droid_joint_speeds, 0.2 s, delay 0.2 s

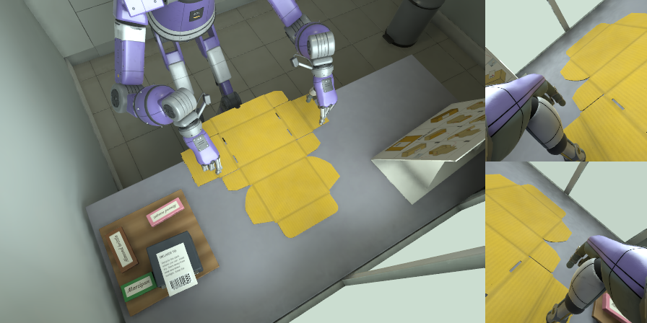R joints 57 29 -16 114 28 -95 21, 536 -199 72, -3 0 -100, 99 10 -3, 54, tips 15 -3 125, 15 89 124, 6 43 75, -10 40 66. L joints 56 28 -15 114 28 -95 19, 536 200 72, -3 0 -100, -99 11 3, 55, tips 15 2 124, 15 -92 126, 6 -44 74, -10 -40 66. Torso joints 383. Base. Camera 920 -320 935, -35 22 -91, 48 88 3

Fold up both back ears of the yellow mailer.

[0.06, 0.05, 0.00, -0.26, 0.38, 0.32, -0.58, 0.68, 0.000, 0.047, -0.065, -0.003, 0.001, -0.002, 0.000, 0.000, 0.000, 0.000, 0.000, 0.000, 0.04, 0.05, 0.02, -0.23, 0.41, 0.30, -0.56, 0.68, 0.005, -0.040, -0.053, 0.006, 0.039, -0.044, 0.000, 0.000, 0.000, 0.000, 0.000, 0.000, 0.000, 0.000, 0.000, 0.00]
